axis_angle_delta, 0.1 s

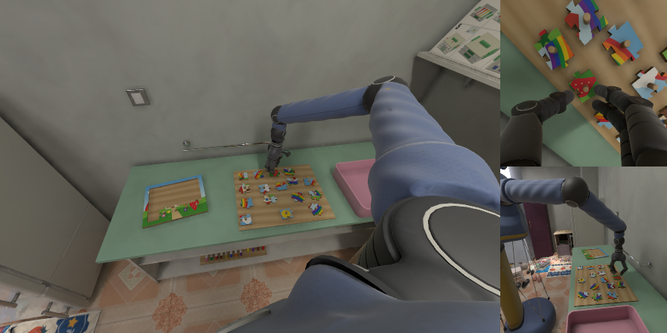R 760 -593 61, 1 0 -100, -41 91 0, 32, tips 0 -28 177, 15 26 178, -15 26 178. Base. Head -31 45. Camera 127 -51 901, 60 -36 -71, -51 -86 0

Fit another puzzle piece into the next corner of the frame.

position: 0.0 0.0 -0.2; gripper: 3.1; thumb: 0.0 0.2 0.0; index: 0.0 -0.3 0.0; middle: 0.0 -0.2 0.0
base: 0.0 0.0 0.0
